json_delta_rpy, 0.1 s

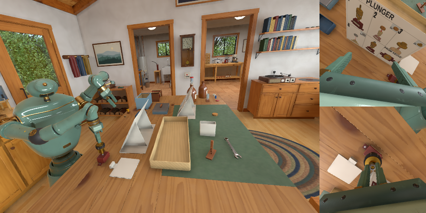R 594 22 155, 0 0 -100, -95 30 0, 16. L 528 263 318, 35 31 -88, 66 -75 0, 110. Base. Camera 1321 -392 630, -48 80 -36, 87 49 -8

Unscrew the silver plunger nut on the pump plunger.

{"right": {"rotation": {"roll": 0.0, "pitch": 0.0, "yaw": 0.3}, "grip": 0.30}}
